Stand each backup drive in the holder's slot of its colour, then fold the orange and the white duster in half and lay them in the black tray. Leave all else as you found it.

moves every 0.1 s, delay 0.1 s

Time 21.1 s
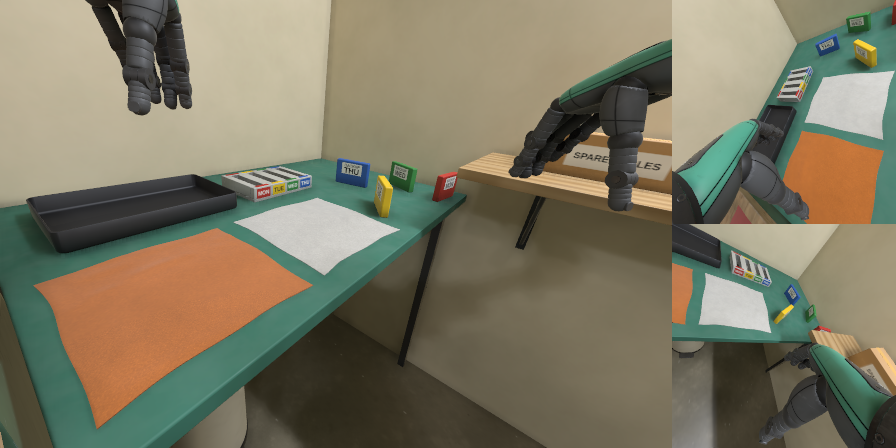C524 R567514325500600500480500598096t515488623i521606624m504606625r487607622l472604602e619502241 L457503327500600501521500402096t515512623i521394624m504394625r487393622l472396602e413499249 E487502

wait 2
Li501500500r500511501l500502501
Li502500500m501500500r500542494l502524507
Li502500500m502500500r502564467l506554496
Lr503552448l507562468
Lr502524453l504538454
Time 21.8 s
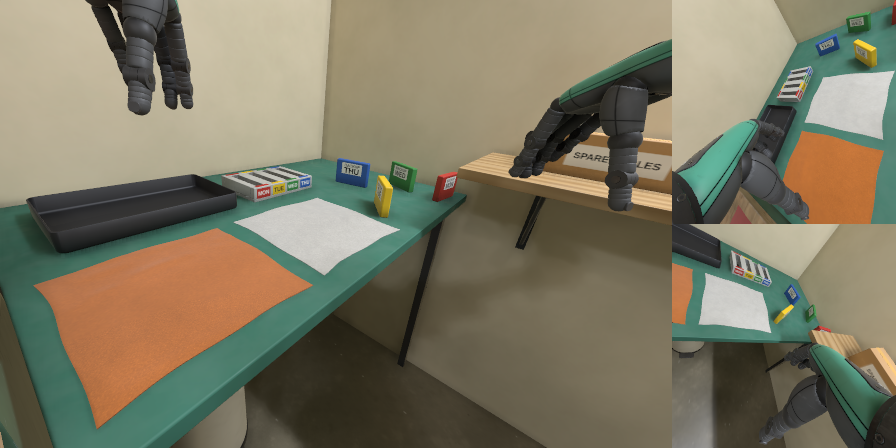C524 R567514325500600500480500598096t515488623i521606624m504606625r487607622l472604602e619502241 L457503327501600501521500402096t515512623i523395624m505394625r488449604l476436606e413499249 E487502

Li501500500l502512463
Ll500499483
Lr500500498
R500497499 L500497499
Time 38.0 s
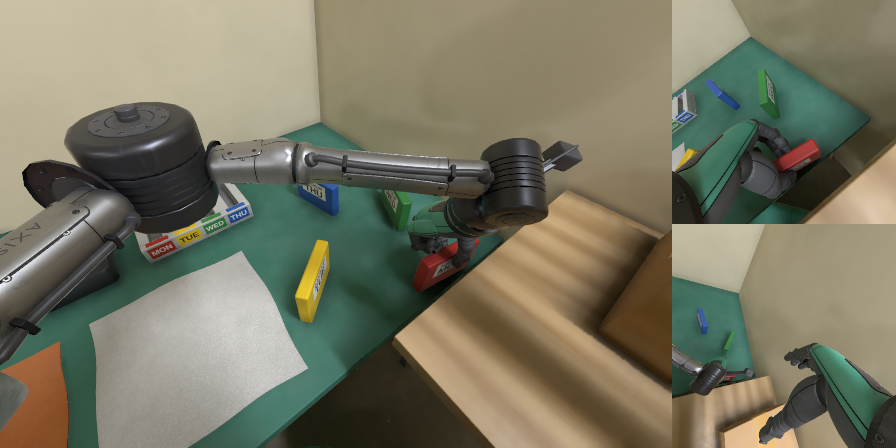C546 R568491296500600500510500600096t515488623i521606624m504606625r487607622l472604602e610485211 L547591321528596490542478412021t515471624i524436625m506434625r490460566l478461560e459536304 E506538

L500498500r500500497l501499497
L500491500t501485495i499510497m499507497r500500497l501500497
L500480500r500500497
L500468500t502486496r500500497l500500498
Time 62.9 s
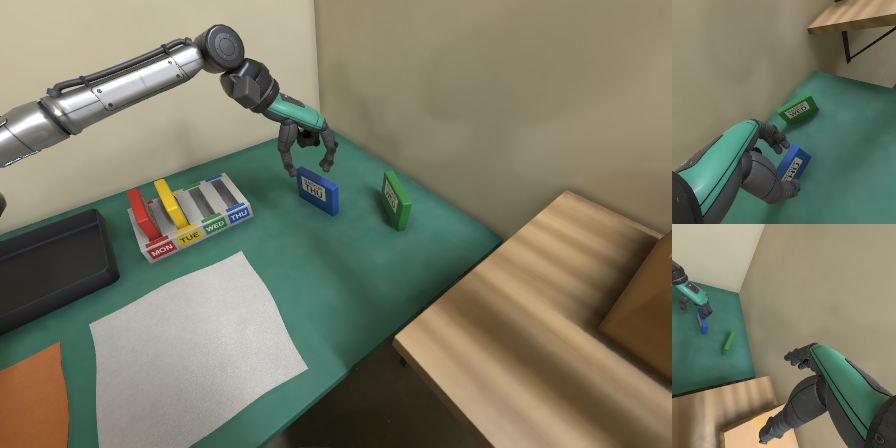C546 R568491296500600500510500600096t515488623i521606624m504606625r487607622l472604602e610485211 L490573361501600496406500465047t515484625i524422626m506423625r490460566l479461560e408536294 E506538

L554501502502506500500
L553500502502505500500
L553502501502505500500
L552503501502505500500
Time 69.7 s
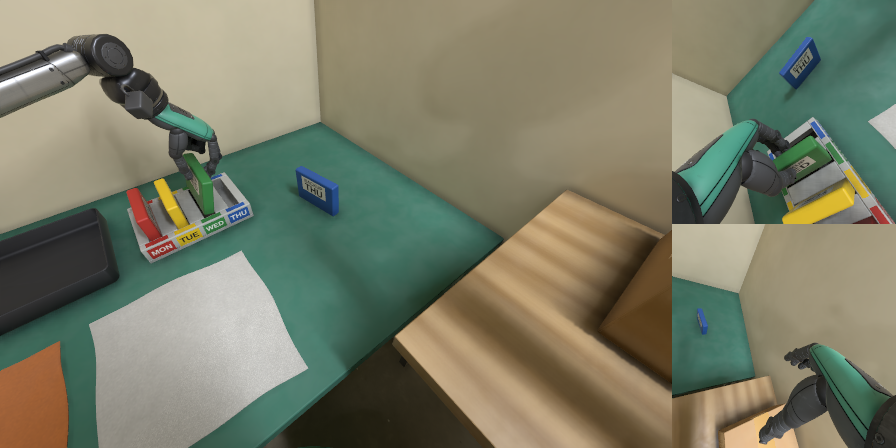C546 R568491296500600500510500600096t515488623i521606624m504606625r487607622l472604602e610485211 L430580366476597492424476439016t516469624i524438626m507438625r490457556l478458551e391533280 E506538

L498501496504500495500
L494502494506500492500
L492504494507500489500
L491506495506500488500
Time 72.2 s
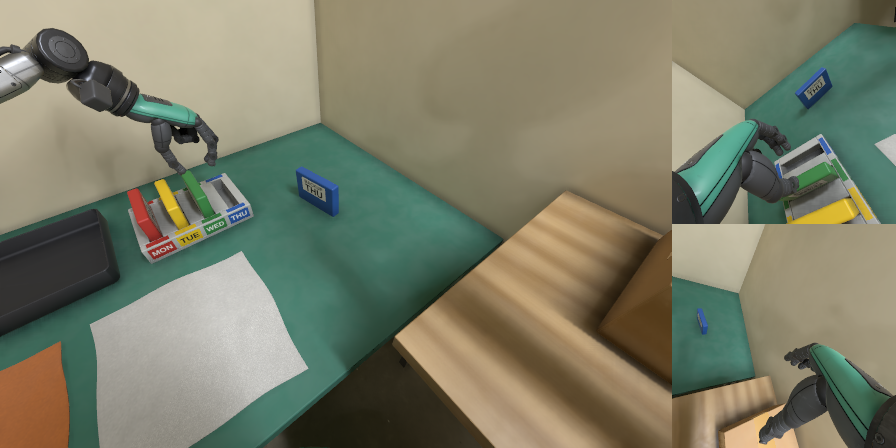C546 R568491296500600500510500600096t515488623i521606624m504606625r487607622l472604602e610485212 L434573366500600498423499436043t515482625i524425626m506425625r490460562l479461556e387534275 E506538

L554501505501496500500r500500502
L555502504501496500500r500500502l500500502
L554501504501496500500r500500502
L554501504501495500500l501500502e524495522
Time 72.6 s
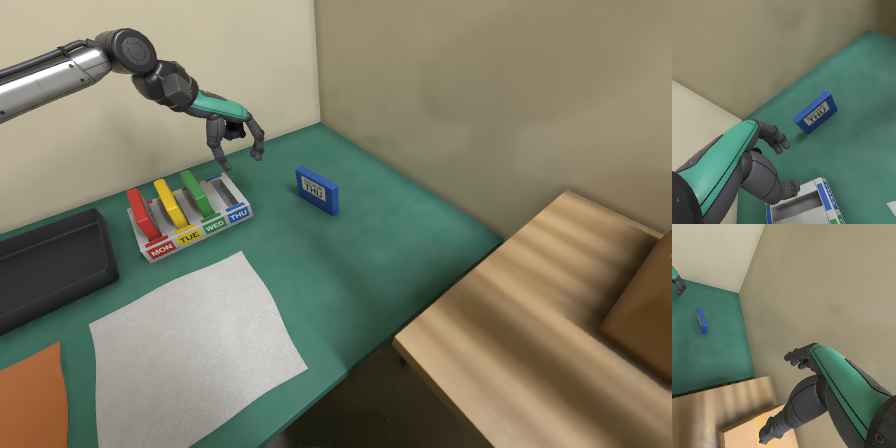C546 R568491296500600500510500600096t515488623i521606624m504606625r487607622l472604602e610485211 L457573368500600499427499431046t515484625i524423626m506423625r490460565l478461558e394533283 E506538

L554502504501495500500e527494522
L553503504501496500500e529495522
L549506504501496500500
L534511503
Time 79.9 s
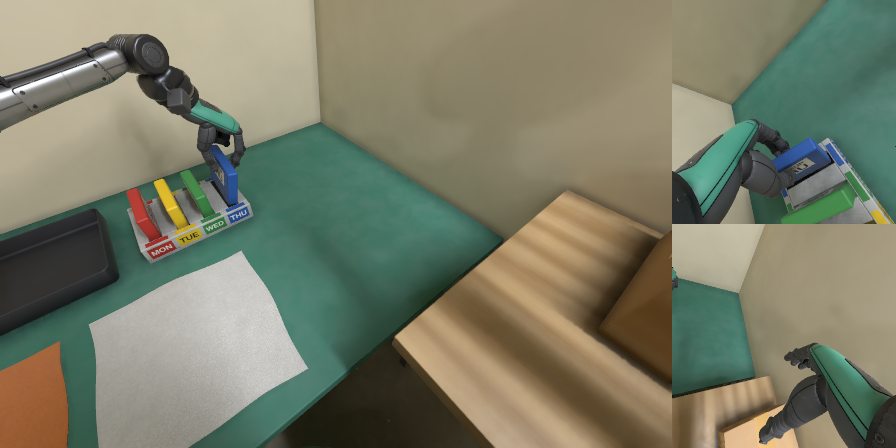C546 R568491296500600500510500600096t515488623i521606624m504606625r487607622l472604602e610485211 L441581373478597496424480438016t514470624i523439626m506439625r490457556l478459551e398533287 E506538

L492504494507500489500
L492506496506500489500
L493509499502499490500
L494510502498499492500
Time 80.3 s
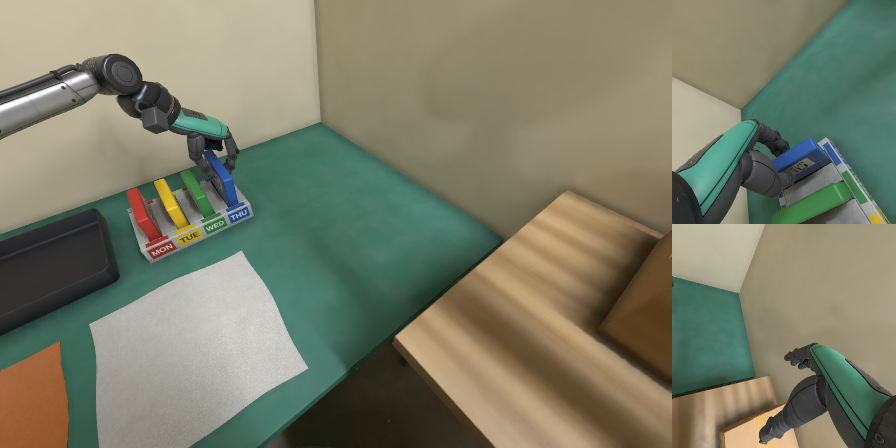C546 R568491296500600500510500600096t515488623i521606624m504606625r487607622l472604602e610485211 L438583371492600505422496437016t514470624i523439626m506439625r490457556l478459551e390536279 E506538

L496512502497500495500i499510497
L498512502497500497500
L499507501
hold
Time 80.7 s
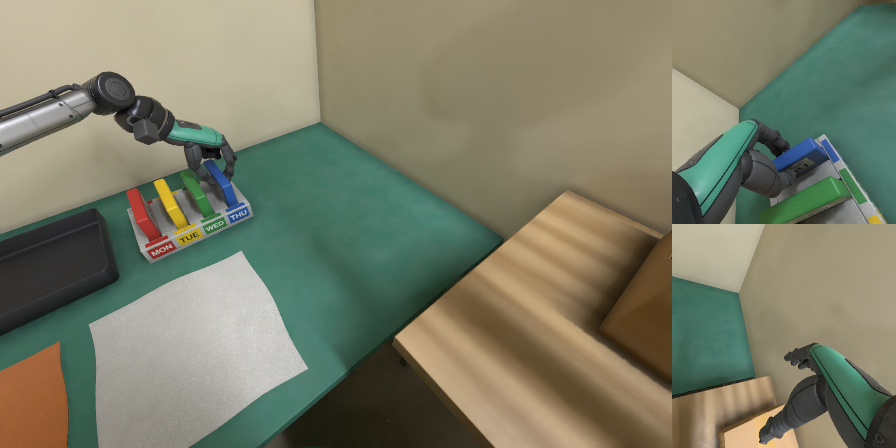C546 R568491296500600500510500600096t515488623i521606624m504606625r487607622l472604602e610485211 L437588372500600501422501437016t515470624i524439626m506439625r490457556l478459551e390539279 E506538

hold
Lt501487497i499507498m500505498
L500498500t500496499i500503499m500502499
Lt500501500i500499500m500499500
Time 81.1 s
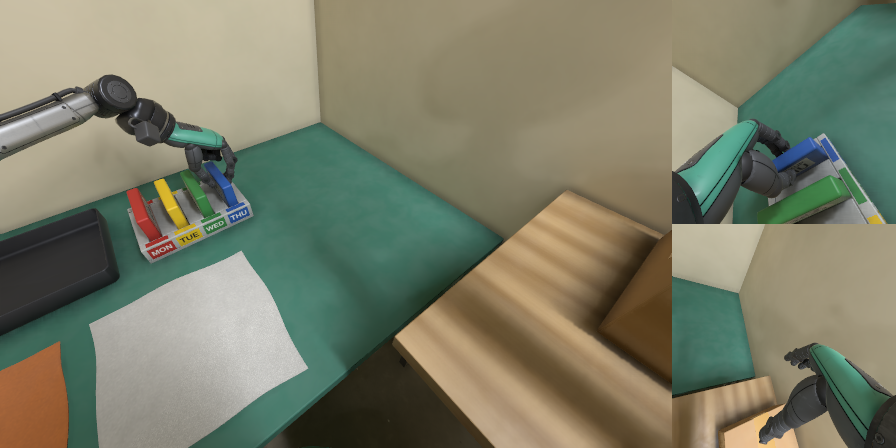C546 R568491296500600500510500600096t515488623i521606624m504606625r487607622l472604602e610485211 L437589372501600501422501437017t515470624i524439626m507438625r490457556l478459551e391539279 E506538

L501497500t500501500m500499500
L502497501t500501500i500498500m500498500
L502496501t500502500i500498500m500498500
L501487500t500505500i500493500m500495500r500501501l500501501e500492500
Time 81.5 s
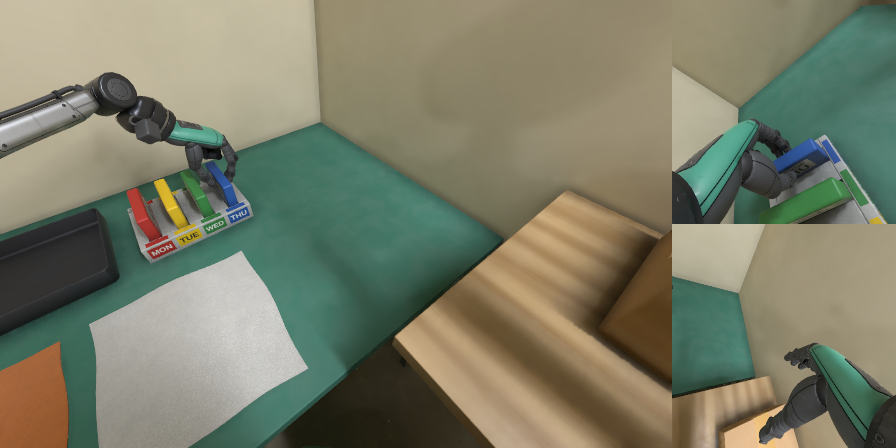C546 R568491296500600500510500600096t515488623i521606624m504606625r487607622l472604602e610485211 L437588373501600501422501437022t514473625i524437626m507436625r490457556l478459551e391539280 E506538

L500476499t501502500i500496500m500498500r500501502l501502502
L500468495500499500500t501506500i499492500m500494500r500500504l501503503
L500467489500497500500t501510500i499489500m500489500r500501504l501501505
L501471475500491500500t500515500i500485499m500484500
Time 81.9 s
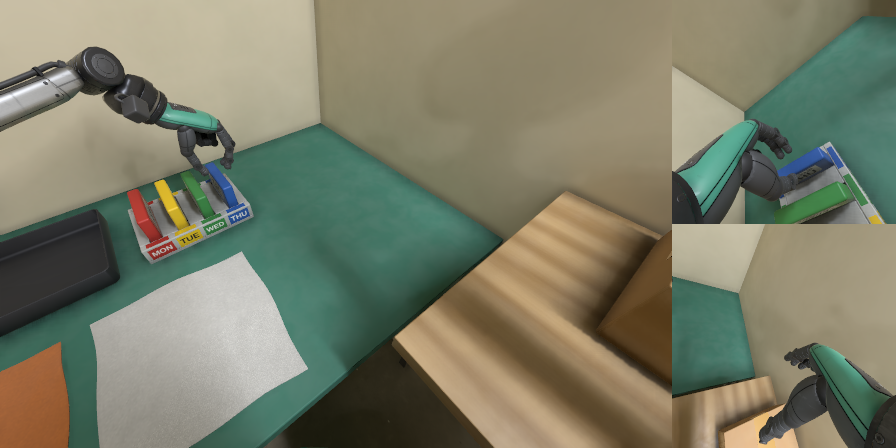C546 R568492296500600500510500600096t515488623i521606624m504606625r487607622l472604602e610485211 L437578371501600501423501436032t515478625i524430626m507431625r490458559l479461553e390536279 E506538

L502479462500486500500i500488499m500487500r500503504l500500502
L502486453500484500500t500506500r500501504l500500502
L503489450500483500500i500497500r500501504
L503491449500483500500l501500502
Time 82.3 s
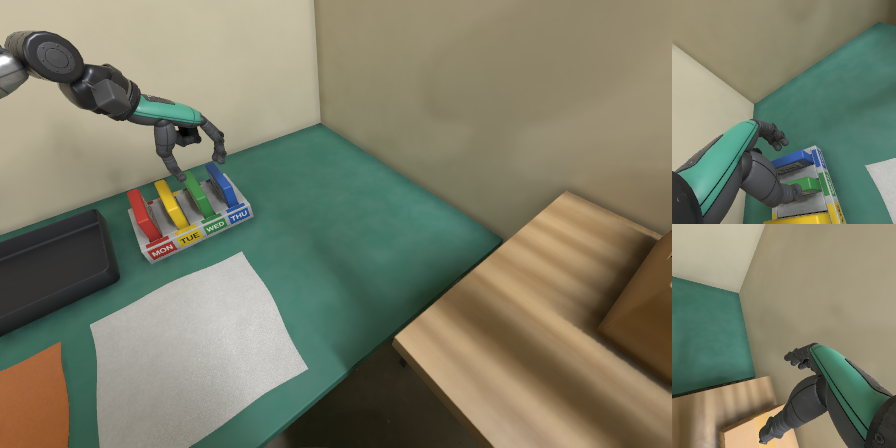C546 R568492296500600500510500600096t515488623i521606624m504606625r487607622l472604602e610485212 L438569355500600502438502422059t515490625i524416625m507416625r490460564l478461557e382533266 E506538

L503491450500483500500l501500502
L503491451500483500500r500500501
L503492454500484501500l500500501
L502494464499488501500
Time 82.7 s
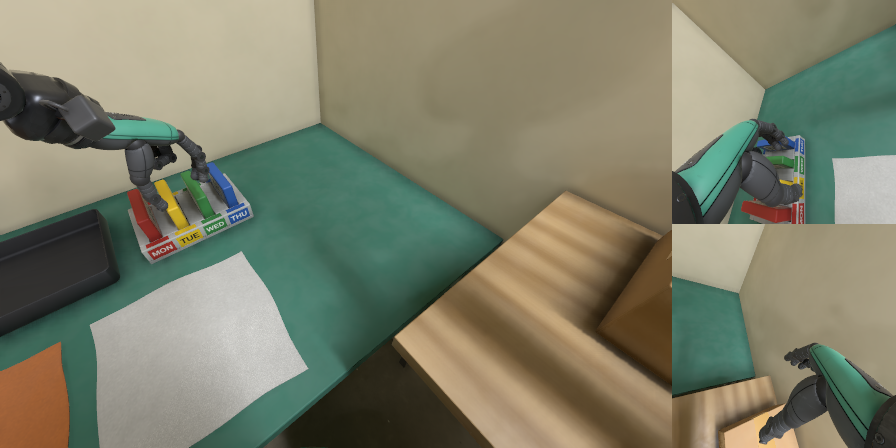C546 R568492296500600500510500600096t515488623i521606624m504606625r487607622l472604602e610485212 L439565333500600504460503409060t515491625i524415625m507416625r490460566l479461559e375532249 E506538

L502495475499492500500
L501498487499495500500
hold
hold
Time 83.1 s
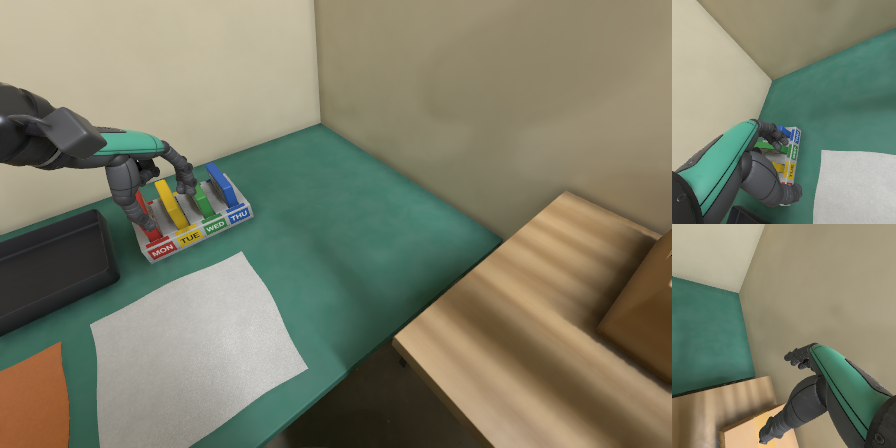C546 R568492296500600500510500600096t515488623i521606624m504606625r487607622l472604602e610485212 L440564324499600504470503405060t515491625i524415625m507416625r490460566l479461559e373532241 E506538

hold
hold
Lt500503500i500497501m499498500r500500501
Lt500509501i499492502m499493501r500501513l501501504
Lt500516500i498485500m498485501r498489539l501499526
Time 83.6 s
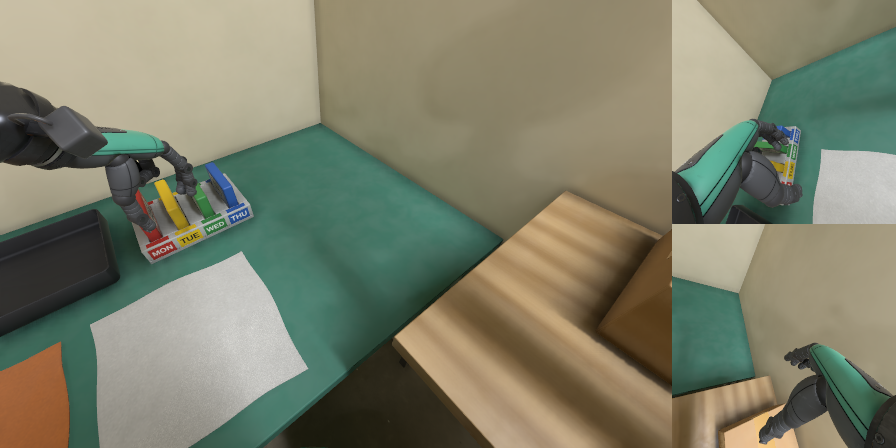C546 R568492296500600500510500600096t515488623i521606624m504606625r487607622l472604602e610485212 L440564324499600503470502405063t515492625i524413626m506415625r490460567l479461560e373532241 E506538

Lt500518498i497486499m498481500r495455553l497476546
Li498490498m498485499r497439541l492441540
Li499493498r499450517l492438517
Lt500503499r502474501l496463499
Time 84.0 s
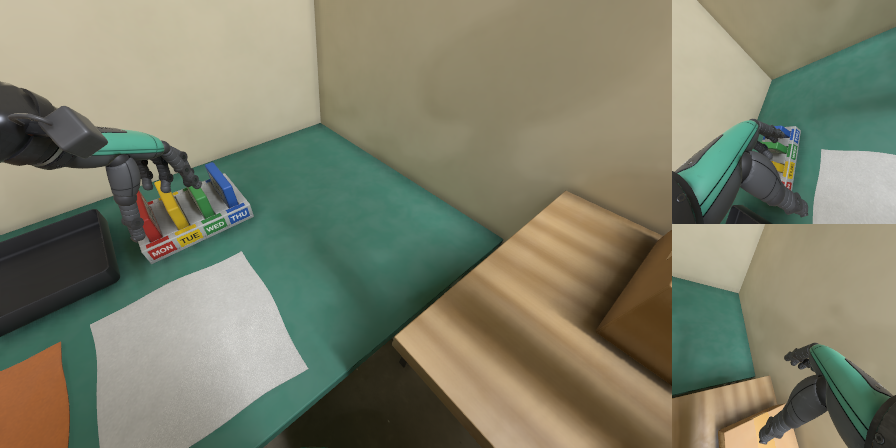C546 R568492296500600500510500600096t515488623i521606624m504606625r487607622l472604602e610485212 L440564324499600503470502405096t515511623i521398625m504395625r486406624l472412609e373532241 E506538

Lr501487498l501488495
Ll500493496
R500497499 L500496499
R500489498e498489496 L500489499l500496498e500489498
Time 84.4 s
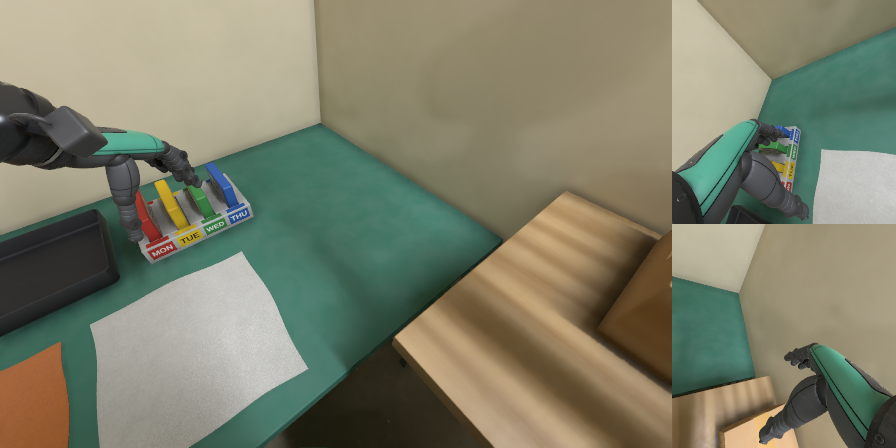C546 R568491296500600500510500600096t515488623i521606624m504606625r487607622l472604602e610485211 L440563324499600503470502405096t515512623i521396625m504394625r487393622l472397603e373532241 E506538

R500480497501500500500e497479493 L500480499l501500500e500478497
R500475497e496472493 L500475499501500500500l501500500e500472497
R500476499e496472495 L500475499l499500500e500475498
R500477501e496473497 L500477500l499499500e500476499
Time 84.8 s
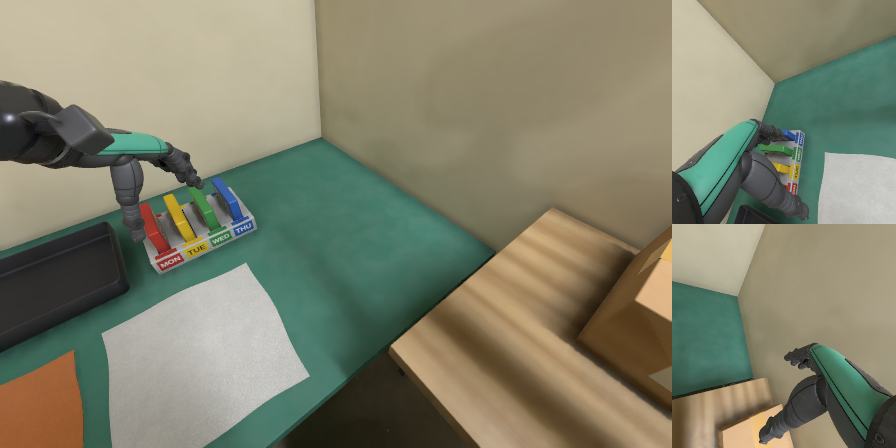C544 R568491299500600501510499600096t515488623i521606624m504606625r487607622l472604602e609484213 L441563328499600504470503405096t515512623i521396625m504394625r487393622l472396602e374532245 E506538

R500483503e498476498 L500483502499500500500e500478499
R501491504499500500500e500483499 L500492502e500483500
R501498503 L500499501
hold
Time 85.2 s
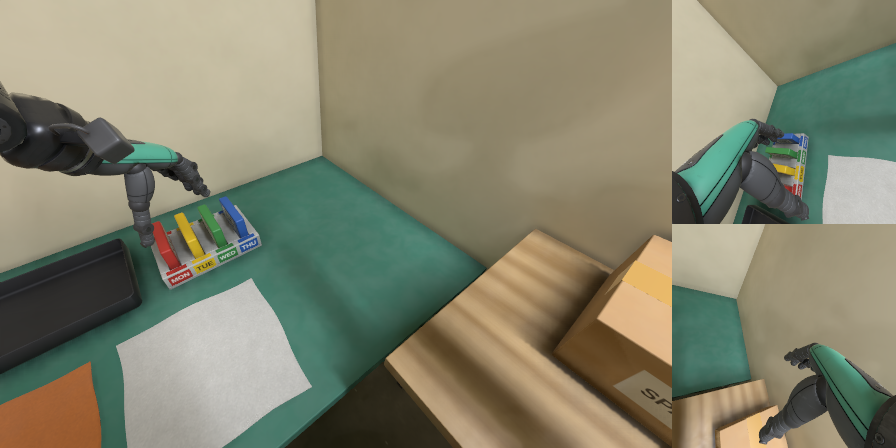C542 R569494302500600500510500600096t515488623i521606624m504606625r487607622l472604602e609485215 L441566331499600503470502405096t515512623i521396625m504394625r487393622l472397603e374533247 E506538

hold
hold
hold
hold
hold
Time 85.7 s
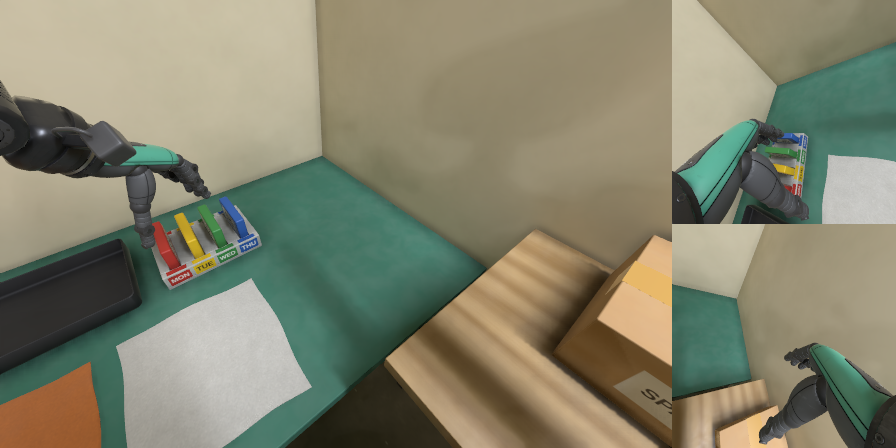C542 R569494302500600500510500600096t515488623i521606624m504606625r487607622l472604602e609484215 L441566331499600503470502405096t515512623i521396625m504394625r487393622l472397603e374532247 E506538

hold
B500500502
B498502509
B496504521
B494507535
B492509548
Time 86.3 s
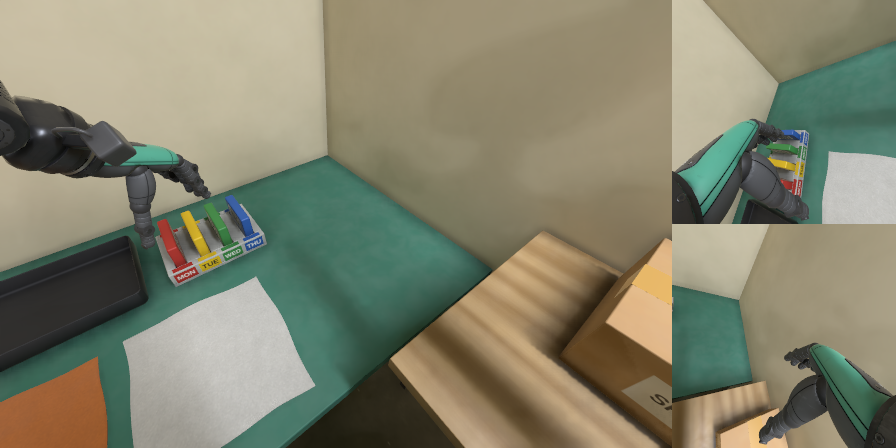C542 R569494302500600500510500600096t515488623i521606624m504606625r487607622l472604602e608484214 L441566331498600503470502405096t515512623i521396625m504394625r487393622l472397603e374532246 E506538

R497499499 B489511558
B488512566
B487513571
B487513574
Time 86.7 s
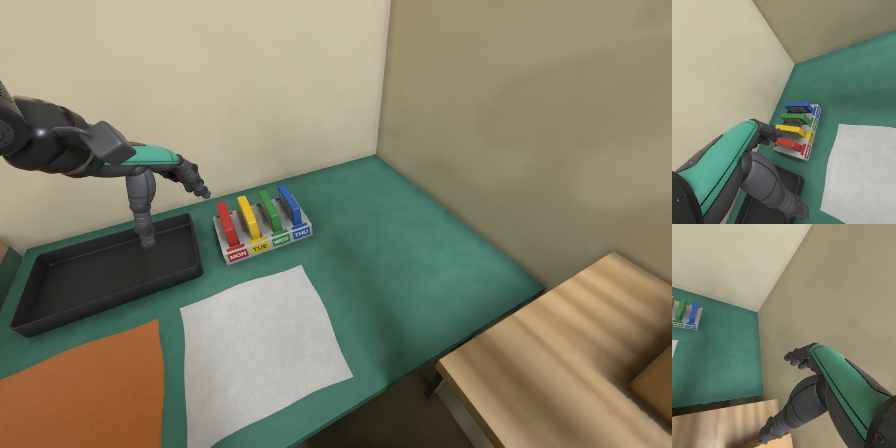C542 R569494302500600500510500600096t515488623i521606624m504606625r487607622l472604602e609484214 L441566331499600503470502405096t515512623i521396625m504394625r487393622l472397603e374532247 E506538

B486514575
B487513573
B488512567
B489511559
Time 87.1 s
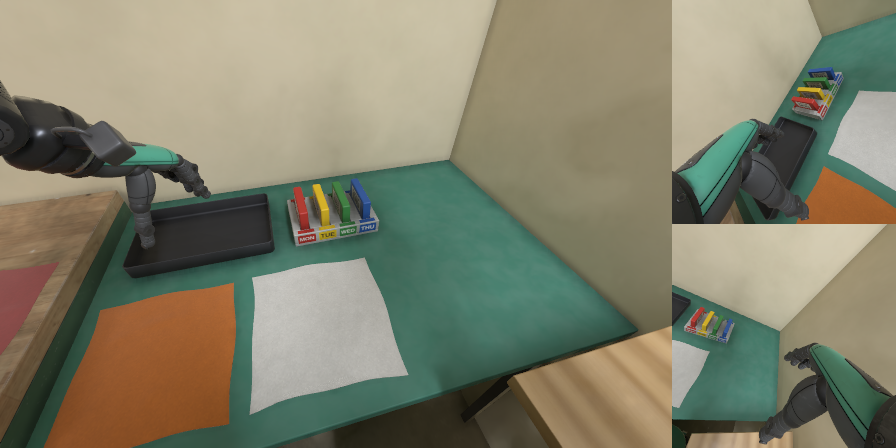C542 R569494302500600500510500600096t515488623i521606624m504606625r487607622l472604602e609484214 L441566331499600503470502405096t515512623i521396625m504394625r487393622l472397603e374532247 E506538

B491510550
B493507539
B496504526
B498502512
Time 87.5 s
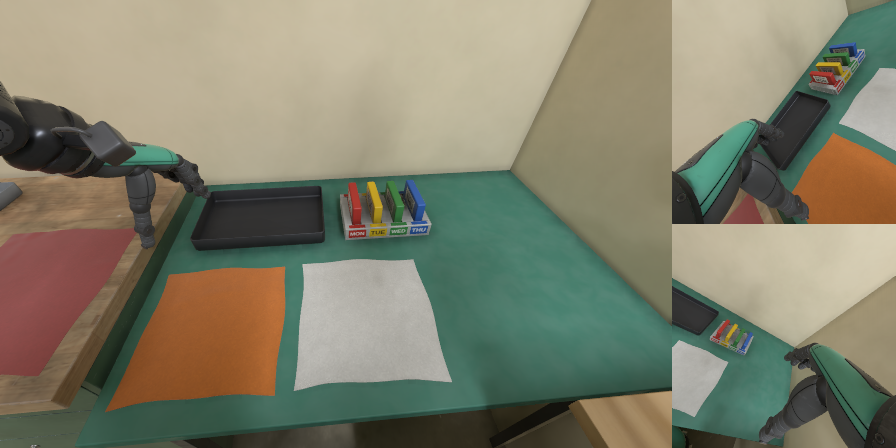C542 R569494302500600500510500600096t515488623i521606624m504606625r487607622l472604602e609484215 L441566331499600503470503405096t515512623i521396625m504394625r487393622l472397603e375532247 E506538

B499503511
B498506524
B497509541
B496511547
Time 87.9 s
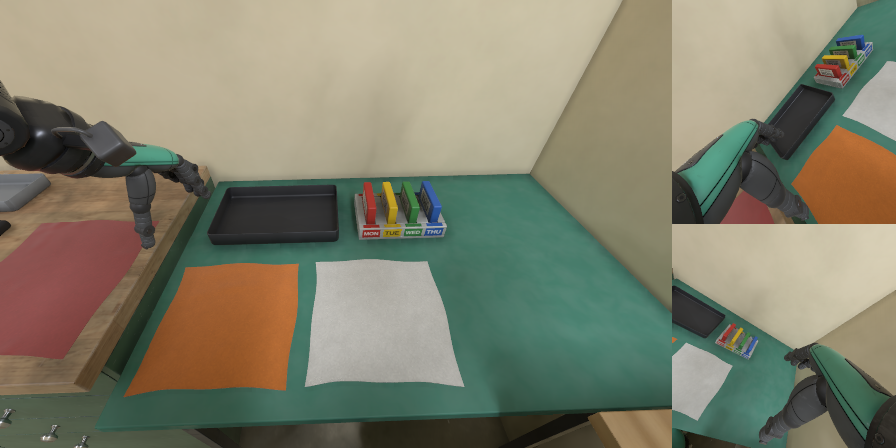C542 R569494302500600500510500600096t515488623i521606624m504606625r487607622l472604602e607484216 L441566331498600503470502405096t515512623i521396625m504394625r487393622l472397603e372532244 E506538

B496511542
B497507527
hold
hold
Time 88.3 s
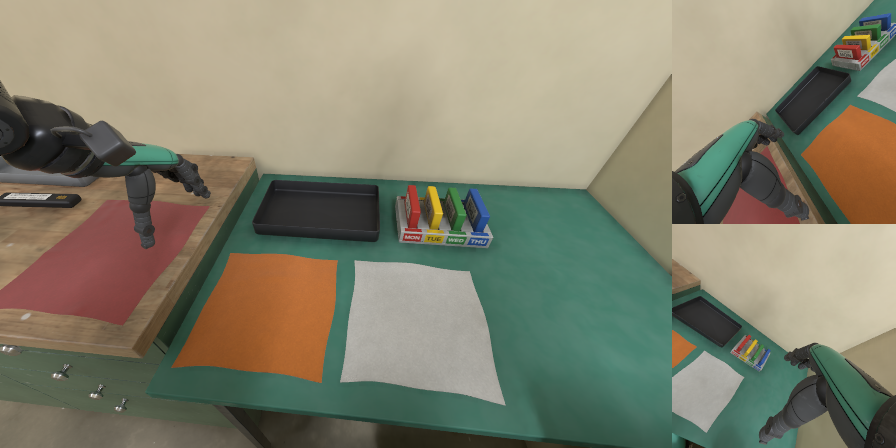C542 R569493302501600500510500600096t515488623i521606624m504606625r487607622l472604602e610484215 L441566331499600503470503405096t515512623i521396625m504394625r487393622l472397603e376532247 E506538

hold
hold
hold
hold
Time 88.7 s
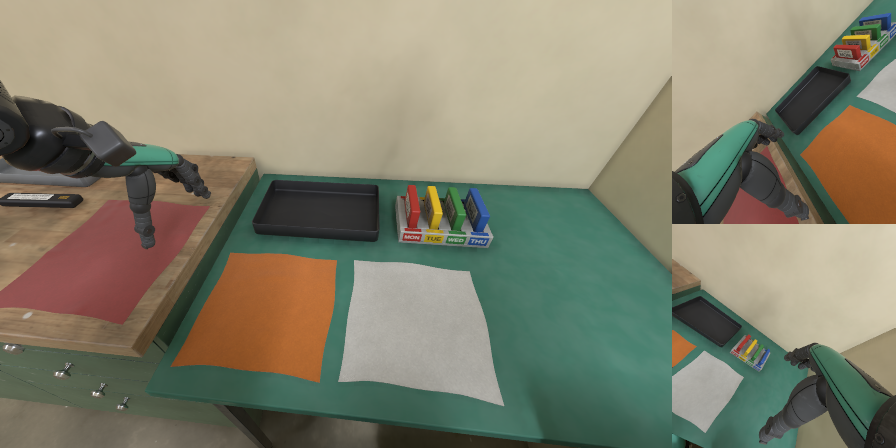C542 R569494302500600500510500600096t515488623i521606624m504606625r487607622l472604602e608484214 L441566331498600503470502405096t515512623i521396625m504394625r487393622l472397603e373532247 E506538

hold
hold
hold
hold
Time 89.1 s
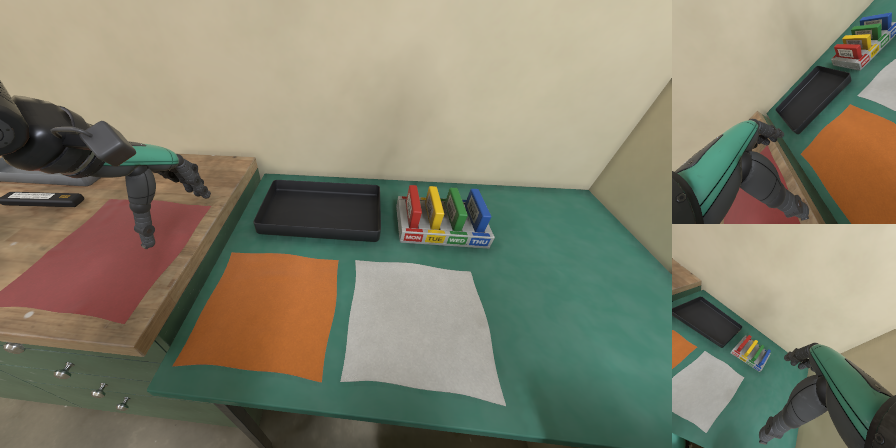C542 R569494302500600500510500600096t515488623i521606624m504606625r487607622l472604602e609484215 L441566331499600503470502405096t515512623i521396625m504394625r487393622l472397603e374532247 E506538

hold
hold
hold
hold
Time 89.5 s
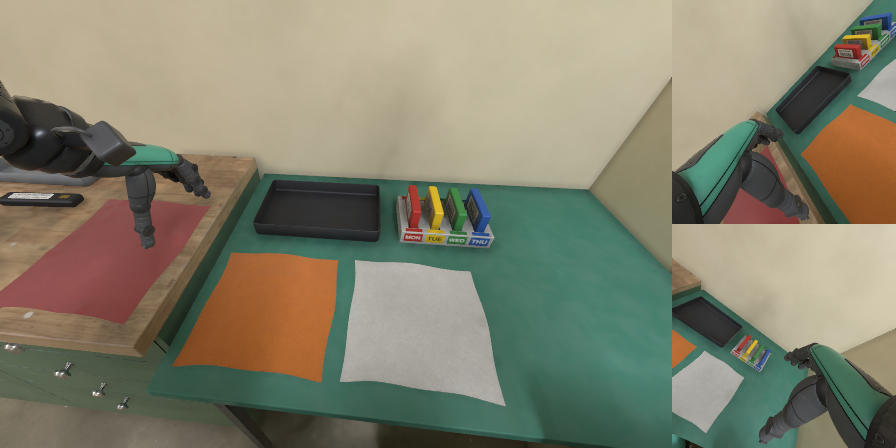C542 R569494302500600500510500600096t515488623i521606624m504606625r487607622l472604602e609484215 L441566331499600503470502405096t515512623i521396625m504394625r487393622l472397603e374532247 E506538

hold
hold
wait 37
L501500500
L504501500500502501500
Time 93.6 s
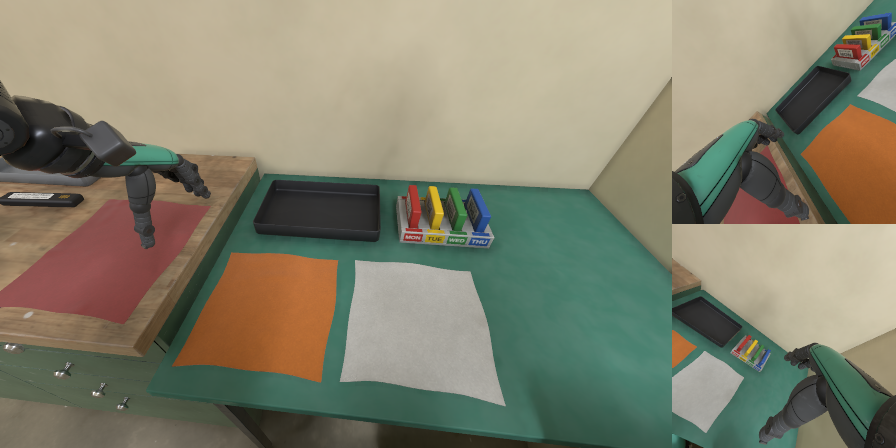C542 R569494302500600500510500600096t515488623i521606624m504606625r487607622l472604602e609484215 L441566331499600503470502405096t515512623i521396625m504394625r487393622l472397603e374532247 E506538

L509503501501504502500
L514504502501506503500
Re500500499 L517506501501507503500e505521519
L518506502502507502500e507528519
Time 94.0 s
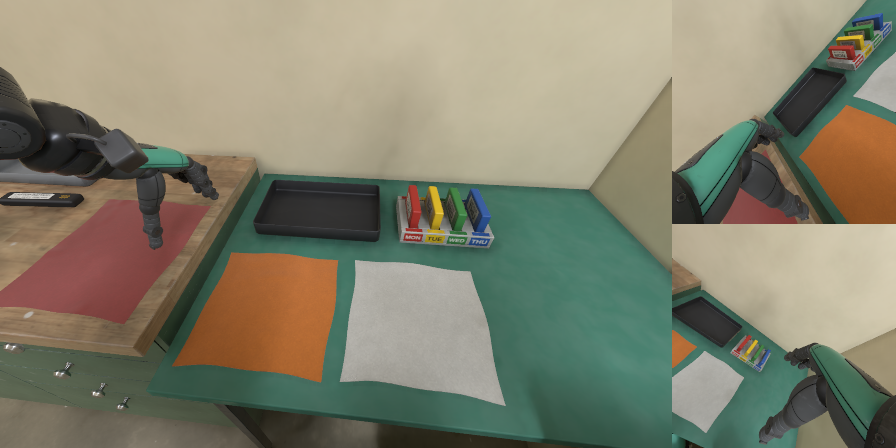C542 R569494302500600500510500600096t515488623i521606624m504606625r487607622l472604602e609484215 L444567331496600504465502406096t515512623i521396625m504394625r487393622l472397603e375535251 E506538

L516508501502506501500e509534517
L513507501502504500500e510538513
L507509501501502499500e512543508
L499510501501499498500e514544501
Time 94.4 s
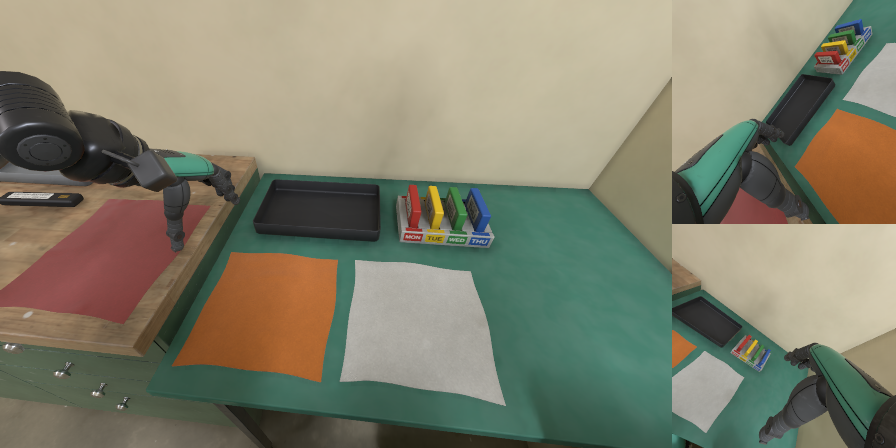C542 R569494302500600500510500600096t515488623i521606624m504606625r487607622l472604602e608484214 L451570332495600507457504410096t515512623i521396625m504394625r487393622l472397603e378549258 E506538

L492512500500496498500e514543494
L486513498499494498500e514539489
L483514497498492498500e513534486
L482514496497492499500e512528486
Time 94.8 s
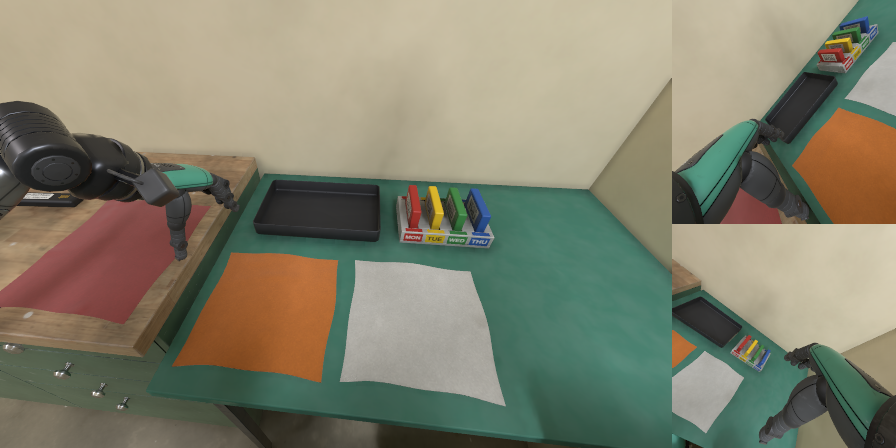C542 R569494302500600500510500600096t515488623i521606624m504606625r487607622l472604602e608484214 L448575332498600507461505408096t515512623i521396625m504394625r487393622l472397603e384567255 E506538

L484512496497494500500e509519488
L489508497498496500500e505512491
L495504498
hold
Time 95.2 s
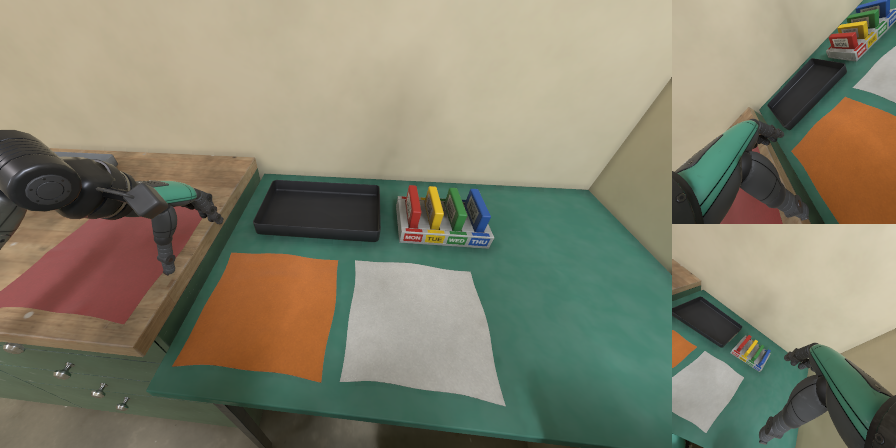C542 R569494302500600500510500600096t515488623i521606624m504606625r487607622l472604602e609484214 L442581330499600503470503405096t515512623i521396625m504394625r487393622l472397603e388577250 E506538

hold
L500499500
hold
hold
L500500500
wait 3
L500500500500499500500
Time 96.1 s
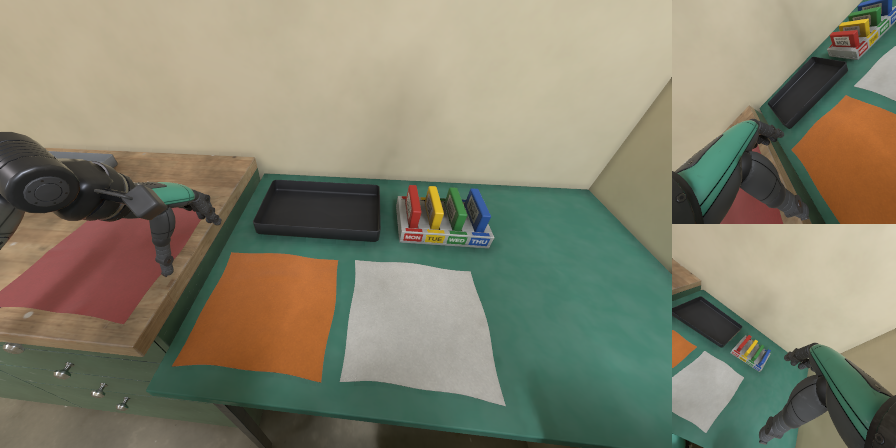C542 R569494302500600500510500600096t515488623i521606624m504606625r487607622l472604602e609484214 L441581330499600503470502405096t515512623i521396625m504394625r487393622l472397603e388577250 E506538

hold
hold
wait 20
R504500499500501501500
R509500499501503502500
